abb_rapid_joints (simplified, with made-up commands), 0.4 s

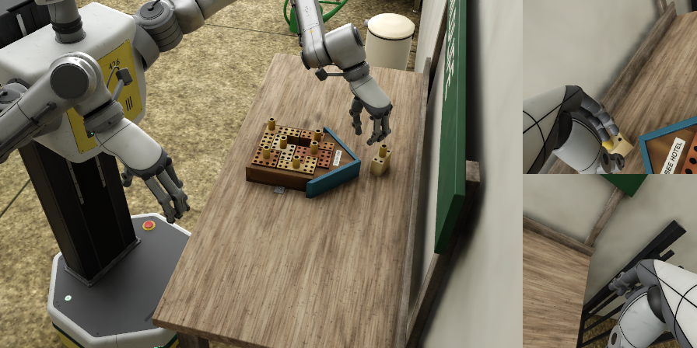R joints 88 77 -43 114 -94 97 -123, 515 -224 312, 0 0 -100, 100 0 0, 104, tips 9 -10 133, 25 112 135, 7 113 135, -11 113 131. L joints 90 86 -96 118 68 -45 55, 653 349 113, -1 -1 -100, -99 16 1, 26, tips 15 -29 135, 26 -72 136, 7 -71 135, -11 -43 71. Torso joints 619. Camera 1049 -650 994, -42 58 -70, 82 58 -1
T_ROB_R: MoveAbsJ [87.9,76.8,-43.4,114.0,-94.2,97.0,-123.2], v10, fine, tool0;
T_ROB_R: g_MoveTo 103.7;
T_ROB_R: Set_thumb [8.8,-9.9,133.1];
T_ROB_R: Set_index [24.9,112.2,134.9];
T_ROB_R: Set_middle [6.5,112.7,135.3];
T_ROB_R: Set_ring [-11.4,113.1,131.3];
T_ROB_L: MoveAbsJ [90.5,85.7,-96.5,117.9,68.5,-45.3,54.6], v10, fine, tool0;
T_ROB_L: g_MoveTo 25.9;
T_ROB_L: Set_thumb [15.0,-29.4,134.7];
T_ROB_L: Set_index [25.5,-71.6,135.9];
T_ROB_L: Set_middle [6.8,-71.4,135.2];
T_ROB_L: Set_ring [-10.6,-43.0,71.3];
Set_torso [619.0];

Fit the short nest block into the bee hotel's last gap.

T_ROB_L: MoveAbsJ [90.8,81.0,-97.7,112.0,62.6,-52.3,71.2], v150, fine, tool0;
T_ROB_L: g_MoveTo 25.8;
T_ROB_L: Set_thumb [15.5,-29.4,134.7];
T_ROB_L: Set_index [25.6,-71.5,135.9];
T_ROB_L: Set_middle [6.8,-72.1,135.2];
T_ROB_L: Set_ring [-10.6,-43.0,71.4];
